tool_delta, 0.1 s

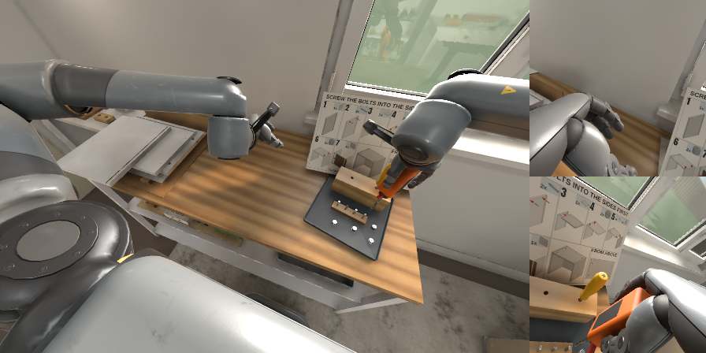R 335 377 293, 2 100 -3, 87 0 49, 36, tips 17 21 123, 26 73 125, 6 74 125, -14 66 121. L 25 347 424, 64 71 30, 42 0 -91, 49, tips 17 -14 124, 27 -79 125, 6 -80 125, -16 -81 121. Base. Head 23 51. Camera 1374, 0 78 63, 100 0 0

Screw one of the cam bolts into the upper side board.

R502498514500500500485t505534488i498476493m500489497r500500500 L500500500500500500501t500500500i500500500m500500500r500500500 B500500500
